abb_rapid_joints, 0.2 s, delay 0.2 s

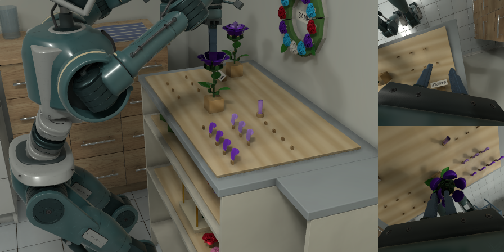R joints 121 -5 -107 57 -57 105 74, 476 16 211, -7 -21 -97, -29 -93 22, 17. L joints 100 60 -75 98 99 -112 -173, 445 323 179, 1 -1 -100, 54 84 0, 41. Torso joints 312. Base. Camera -158 -1390 713, 32 83 -45, 93 -37 -2
T_ROB_R: MoveAbsJ [121.1,-5.0,-107.1,56.5,-56.9,104.8,74.2], vmax, fine, tool0;
T_ROB_R: g_MoveTo 16.7;
T_ROB_L: MoveAbsJ [99.8,59.9,-75.3,97.6,98.5,-111.6,-172.7], vmax, fine, tool0;
T_ROB_L: g_MoveTo 41.0;
Set_torso [312.1];
Set_base [0.0,0.0,0.0];

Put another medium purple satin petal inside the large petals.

T_ROB_R: MoveAbsJ [125.2,3.8,-103.2,67.1,-58.1,104.2,64.8], vmax, fine, tool0;
T_ROB_R: g_MoveTo 22.8;
T_ROB_L: MoveAbsJ [99.8,59.9,-75.3,97.7,98.5,-111.7,-172.6], vmax, fine, tool0;
